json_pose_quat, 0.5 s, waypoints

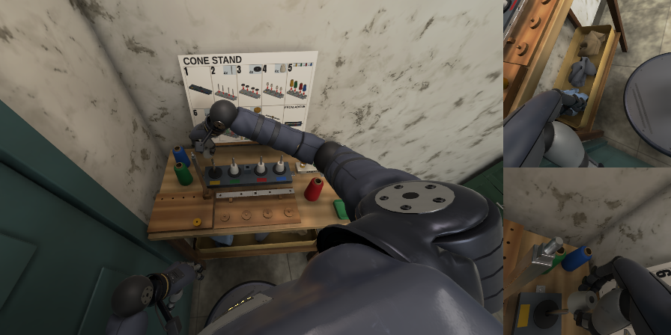R 591 -156 164, 7 -12 -99, 85 52 0, 23, tips 15 27 124, 24 65 126, 6 64 125, -10 43 56, -22 42 51. L 267 96 -22, -13 25 -96, -34 90 28, 96, tips 15 12 123, 21 -106 124, 4 -106 125, -13 -107 122, -28 -104 102. Base. Head -33 52. Camera 113 -41 661, 52 -33 -79, -54 -84 0
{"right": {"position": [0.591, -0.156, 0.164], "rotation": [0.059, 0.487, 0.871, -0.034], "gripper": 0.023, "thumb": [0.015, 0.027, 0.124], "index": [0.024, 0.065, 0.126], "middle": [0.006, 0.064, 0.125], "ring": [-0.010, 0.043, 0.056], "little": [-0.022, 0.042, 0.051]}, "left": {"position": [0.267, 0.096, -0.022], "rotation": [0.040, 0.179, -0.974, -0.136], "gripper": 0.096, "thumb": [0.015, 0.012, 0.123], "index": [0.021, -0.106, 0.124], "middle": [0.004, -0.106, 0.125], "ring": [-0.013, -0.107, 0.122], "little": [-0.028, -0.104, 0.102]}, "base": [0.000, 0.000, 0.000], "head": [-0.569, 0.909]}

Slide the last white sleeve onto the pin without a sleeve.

{"right": {"position": [0.588, -0.164, 0.146], "gripper": 0.008, "thumb": [0.016, 0.038, 0.122], "index": [0.023, 0.061, 0.124], "middle": [0.006, 0.058, 0.123], "little": [-0.021, 0.041, 0.052]}, "left": {"position": [0.267, 0.097, -0.022]}, "head": [-0.566, 0.910]}
